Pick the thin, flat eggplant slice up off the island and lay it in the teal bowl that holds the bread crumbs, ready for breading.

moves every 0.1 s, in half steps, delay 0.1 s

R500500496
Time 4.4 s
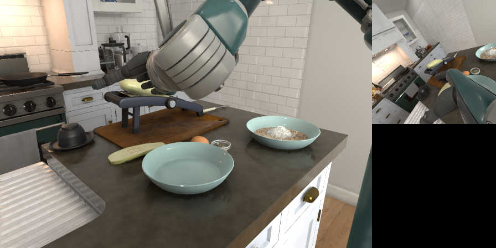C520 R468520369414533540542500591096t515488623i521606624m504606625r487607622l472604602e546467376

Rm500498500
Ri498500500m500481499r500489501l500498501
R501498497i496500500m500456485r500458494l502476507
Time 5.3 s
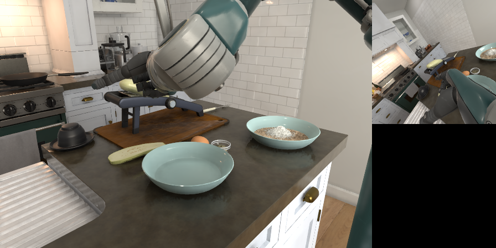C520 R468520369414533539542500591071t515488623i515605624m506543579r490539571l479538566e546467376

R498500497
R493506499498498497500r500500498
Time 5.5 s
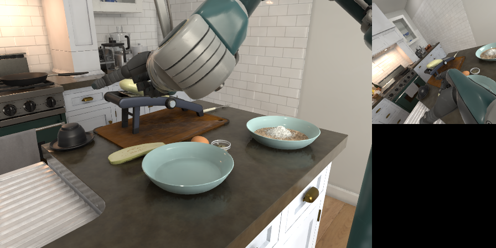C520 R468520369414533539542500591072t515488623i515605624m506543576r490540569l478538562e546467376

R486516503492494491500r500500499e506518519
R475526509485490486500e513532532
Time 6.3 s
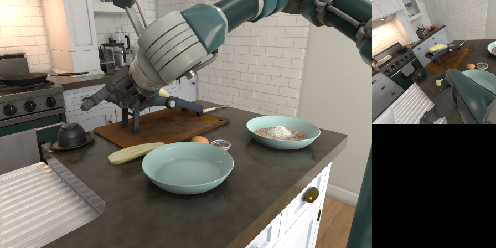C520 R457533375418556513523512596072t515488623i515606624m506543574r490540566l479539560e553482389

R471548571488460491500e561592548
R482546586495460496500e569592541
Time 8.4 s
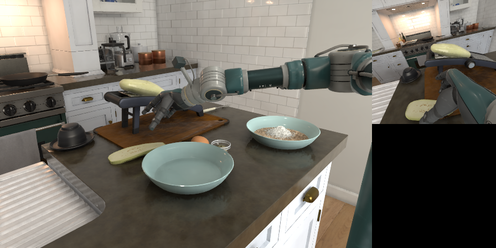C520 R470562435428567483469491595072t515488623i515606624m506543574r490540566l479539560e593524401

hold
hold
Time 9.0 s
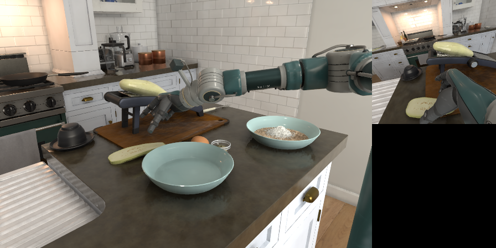C520 R468564433430569481466491594064t515492624i515599626m506543574r490540566l479539560e591524401

R483528487507484487500t500509502i500493501m500500499r500500499l500500499
R486530487507484487500t500496500i499502499m500501500r500501500l501500500
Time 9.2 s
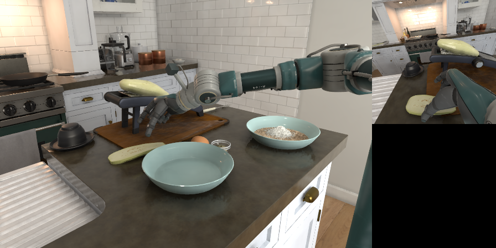C520 R467567432435573479461491591055t515498625i515593626m506543574r490540566l478539560e589523402

R487532489508482486500t500499499i499499499r500500501
R488534491508484486500t500501498i500500499m500500501r500500501
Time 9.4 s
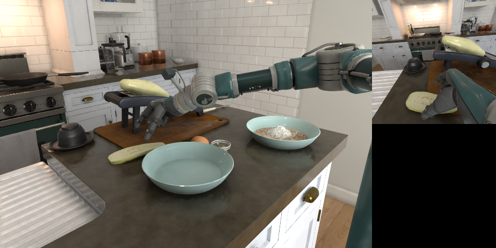C520 R465570431439576477455491589055t515499626i515593626m506544574r490540566l479539559e586523402

R491536492507486487500t500505501i501492501m500499500r500500499
R493536492504490491500t501524501i502473499m500500497r500500497l500500498
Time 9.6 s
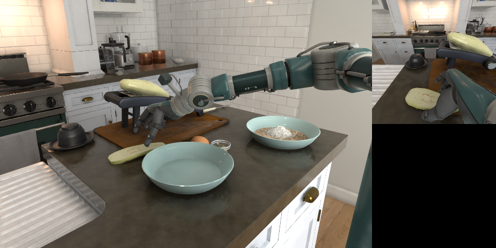C520 R464574431444579476450491586053t515500625i515592626m506544574r490540566l479539560e583522402

R496530493502494495500t500500499i500501500m501500500r499500500l499500500
R500524496t500510499i500494500m500500499r500500499l500500499
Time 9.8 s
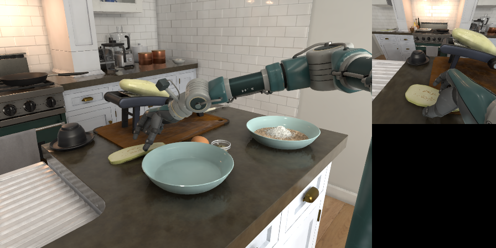C520 R464578430447581475446491584033t516512627i516576626m506544573r490540565l479539559e581522403

R500514496t499489498i499515499m500500502r500500501l500500501
Rr500500501
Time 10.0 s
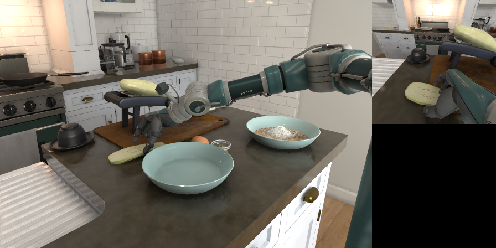C520 R464580430448582475446492584037t515511625i515581627m506544573r490540565l479539559e580523403

hold
hold
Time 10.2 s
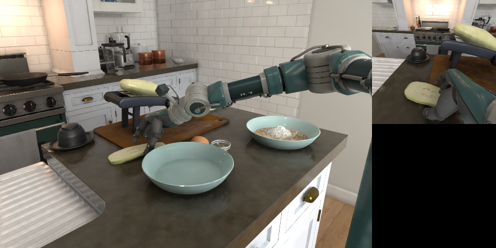C520 R464581430448582475446492584048t515504624i515590625m506544574r490540566l479539559e580523403

hold
R501500497
R500504496500498500500
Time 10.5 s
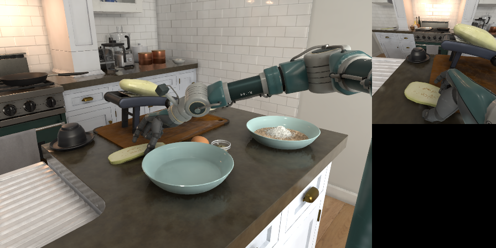C520 R464581430448582475446492584051t515502624i515591625m506544574r490540566l479539560e580523402

R500508496
R500510496502498499500
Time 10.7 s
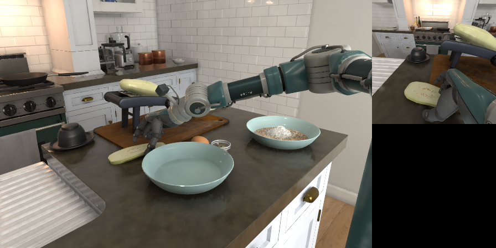C520 R464581430448581475446492584051t515502624i515591625m506544574r490540566l479539560e580524402

R500510496502498499500
R500508496
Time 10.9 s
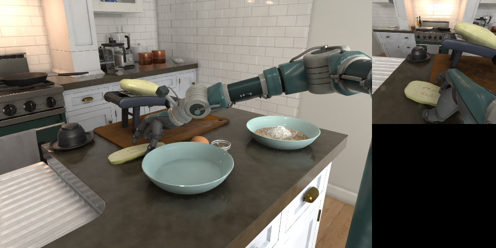C520 R464582430448582474445492583051t515502624i515591625m506544574r490540566l479539560e580524402

R500508496
R500508496
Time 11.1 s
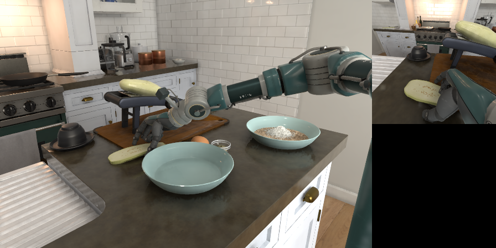C520 R463583430449582474445491583051t515502624i515591625m506544574r490540566l479539560e580524402

R500508496e496502500
R500508496e496500500
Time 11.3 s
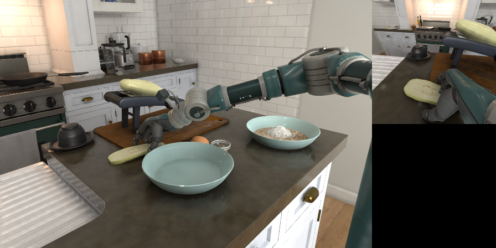C520 R463584430449582474445491583051t515502624i515591625m506544574r490540566l479539560e579525402

R500498496e496502500
hold
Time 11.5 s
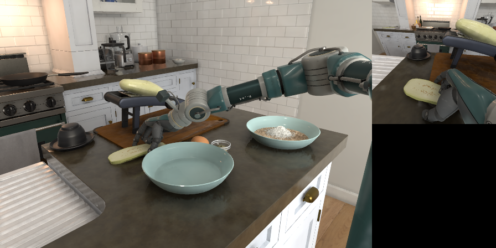C520 R464584430448582474445491583051t515502624i515592625m506544574r490540566l479539560e579525402

hold
hold
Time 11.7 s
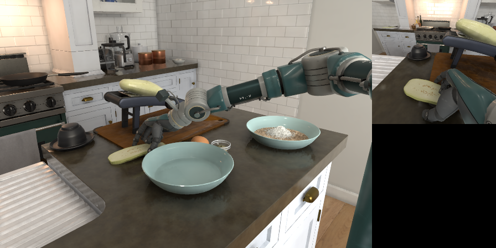C520 R463584430449582474445492583051t515502624i515592625m506544574r490540566l479539560e579525402

hold
hold
Rt500503500i500497500
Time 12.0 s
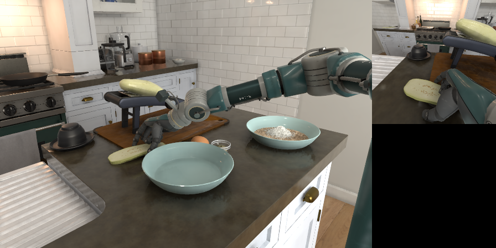C520 R463584430449582474445491583051t515502624i515592625m506544574r490540566l479539560e579525402

Rt500509500i500491500
Rt500513500i500487500
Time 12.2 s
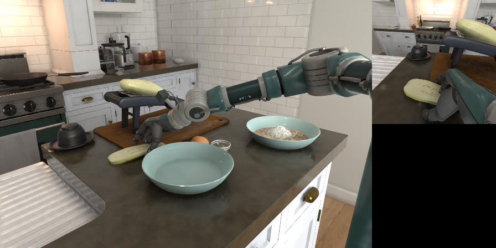C520 R463584430449582474445491583049t515503624i515590625m506544574r490540566l479539560e579525402

Rt500512500i500488500
Rt500503500i500496500m500500499r500500499
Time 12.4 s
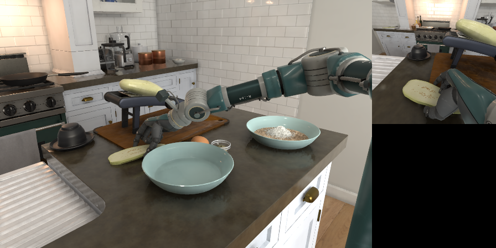C520 R463584430449582474445491583038t515511624i515583625m506544574r490540566l479539560e579525402

Rt501507500i501492500m500500497r500500497l500500497
Rl501500497
R500500496i501491500m500500497r500500497
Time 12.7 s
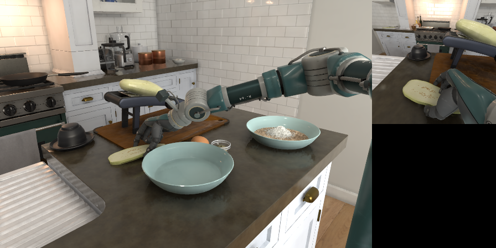C520 R463584430449582474445491583036t515512624i515582625m506544573r490540564l478539558e579525402

Rt500508499m500500497r500500497l501501498
Rm500500497l501500498
Ri500491499m500500497r500500497l500500498
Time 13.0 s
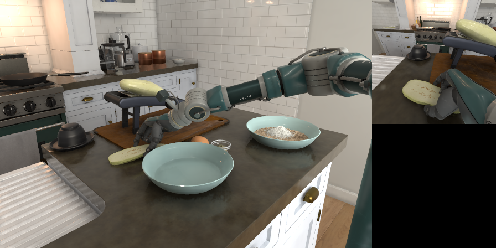C520 R463584430449582474445491583035t515513624i516581626m506544569r490540561l479540555e579525402

Rt501508500m500500497r500500497l500500498
Rm500500497l500500498
Rm500500497r500501498l500501498
R500494496
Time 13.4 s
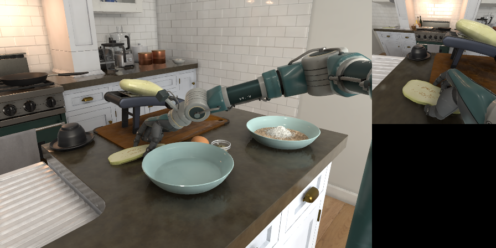C520 R463584430449582474445491583034t515513625i515581626m506544566r490540559l479540553e579525402

R500486496m500501498l500501499
R500472496i501491499r500501499l500501499
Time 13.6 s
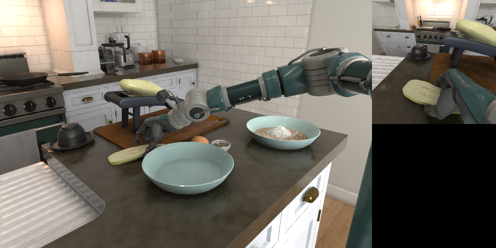C520 R463584430449582474445491583034t515513625i515581625m506544565r490540558l478540552e579525402

R501460497
R501450497r500502499
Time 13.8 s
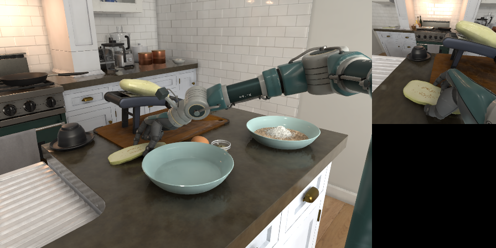C520 R463582430449582474445491583035t515513625i515580625m506545564r490541557l478541552e580524402

R501448497
R500452496
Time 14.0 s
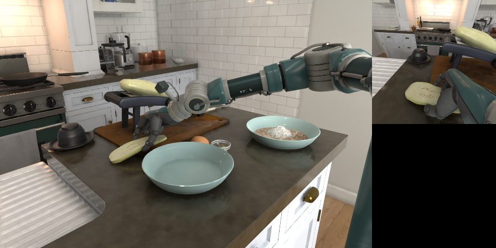C520 R463577430449582474445491583035t515513625i515580625m506545564r490542557l478541552e580522403

R500462496t500509499
R500476496
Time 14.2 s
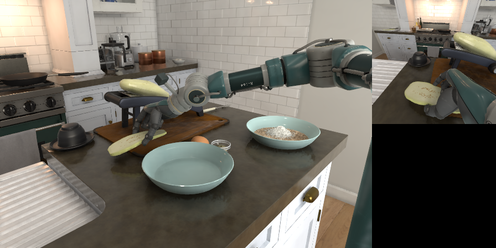C520 R463573430449582474445491583035t515513625i515580625m506545564r490543557l478541551e581520403

Rr499500500
Ri500491499
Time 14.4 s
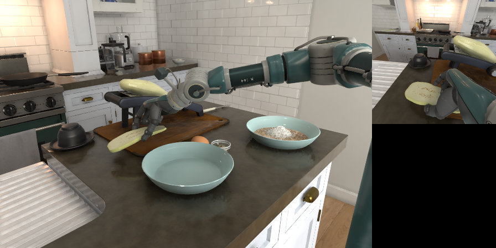C520 R463570430449582474445491583034t515513625i515580625m506545564r490543557l478541551e581519403

hold
hold
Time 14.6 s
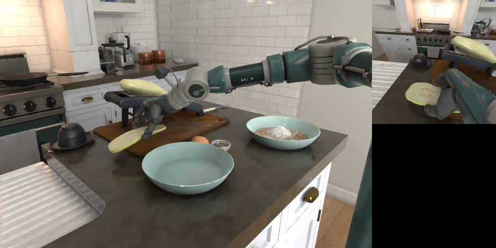C520 R463570430449582474445491583034t514513625i515580625m506545564r490542557l478541551e581519403

hold
Rt501509499
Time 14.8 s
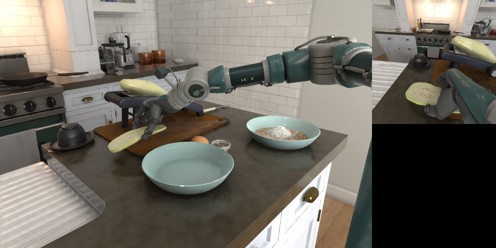C520 R463570430449582474445491583034t514513625i515580625m506545564r490542557l478541551e581519403

hold
R505496497
R521488500501504502500
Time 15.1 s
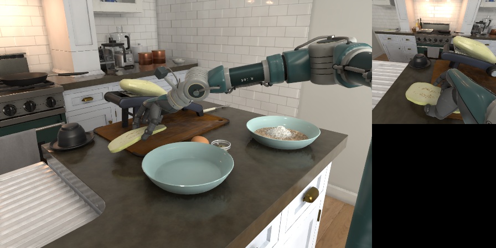C520 R463570430449582474445491583034t515514624i515580625m506545564r490542557l478541551e581519403

R541480504501510502500
R564474508499516503500
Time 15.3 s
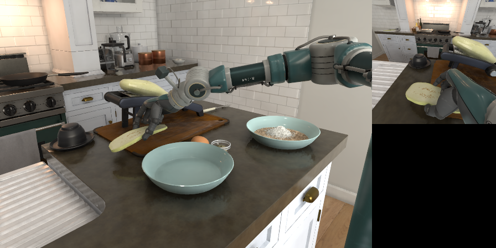C520 R465569430448582475445491583034t515514624i515580625m506545564r490542557l478541551e583519403

R579472510499520503500
R595474513500524504500
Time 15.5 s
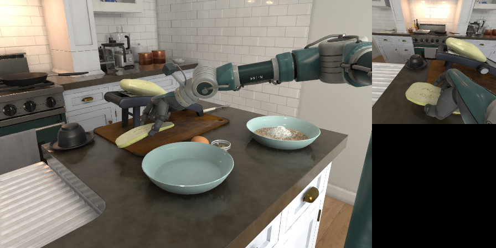C520 R470567431446581478450491586034t515514624i515580625m506545564r490542557l478541551e589518402

R602478514500528504500
R605484514498532505500
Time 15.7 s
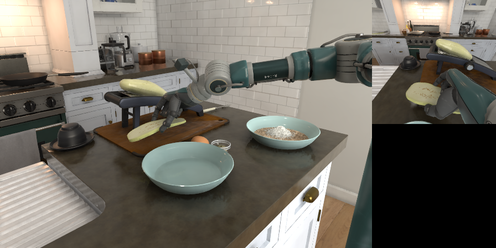C520 R480564433443580482457490590034t515514624i515580625m506545564r490542557l478541551e598518400

R602486514498534505500
R602490514498534505500
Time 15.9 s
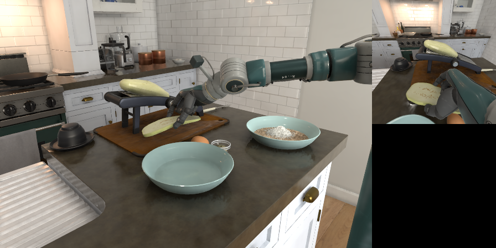C520 R490562435440579488468489594034t515514624i515580625m506545564r490542557l478541551e608519398

R599494513497534504500
R596496512497534504500
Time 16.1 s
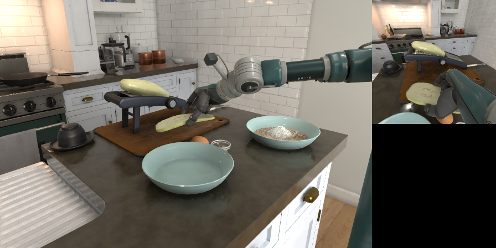C520 R501561437438578495479489597034t515514624i515580625m506545564r490542557l478541551e616519394

R594498511498534505500
R593498514500536504500
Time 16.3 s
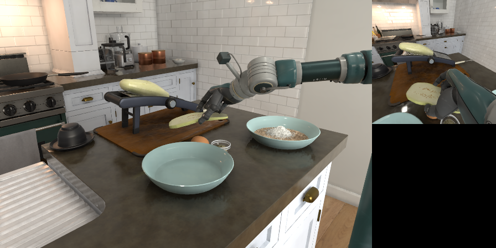C520 R510561439436577502491490599034t515514624i515580625m506545564r490542557l478541551e623520390

R593500514500536504500
R592502512498534505500
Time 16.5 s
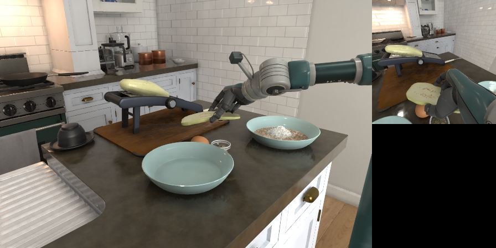C520 R520561441435576510504490599034t515514624i515580625m506545564r490542557l478541551e629520386

R594502511498534505500
R595504513498534505500e546500456
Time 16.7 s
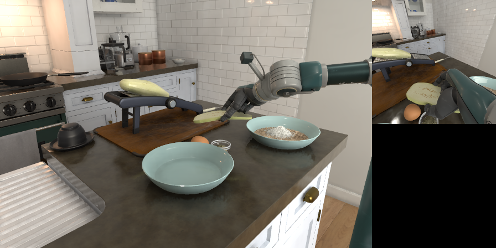C520 R529561443436574518516491598034t515514624i515580625m506545564r490542557l478541551e634519382

R597506514500536504500e543502455
R600510515499534503500
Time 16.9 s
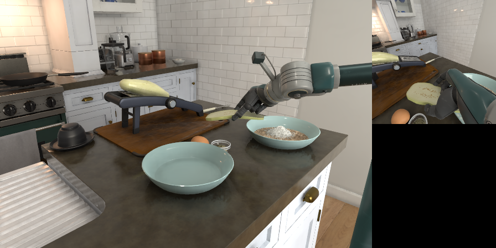C520 R539561444437573525528492596034t515514624i515580625m506545564r490542557l478541551e639519378

R601510516499534503500
R601514516498532505500
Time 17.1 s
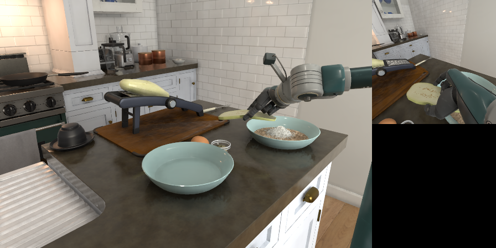C520 R549562446439572532539492592034t515514624i515580625m506545564r490542557l478541551e643519373

R598516516498530505500
R590516513499524503500
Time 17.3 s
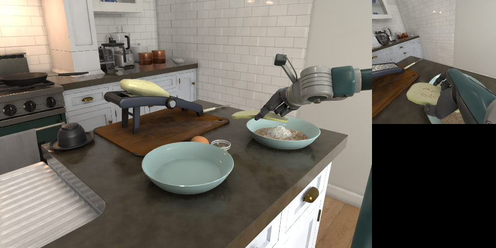C520 R559564449442571539549493587034t515514624i515580625m506545564r490542557l478541551e647518369

R573516512501520502500
R555514508501514502500
